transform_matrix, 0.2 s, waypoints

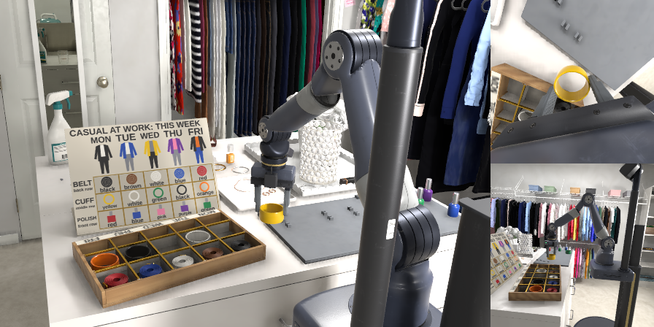R 494 59 1008, -1 -1 -100, -59 -81 1, 64. Base. Camera -624 626 1592, 86 -37 -34, -39 -92 3
matrix: 0.809 -0.588 -0.005 0.494 -0.588 -0.809 -0.005 0.059 -0.001 0.008 -1.000 1.008; gripper: 0.064
base: 0.000 0.000 0.000

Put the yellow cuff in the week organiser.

matrix: 0.809 -0.588 -0.003 0.510 -0.588 -0.809 0.001 0.111 -0.003 0.001 -1.000 1.008; gripper: 0.054
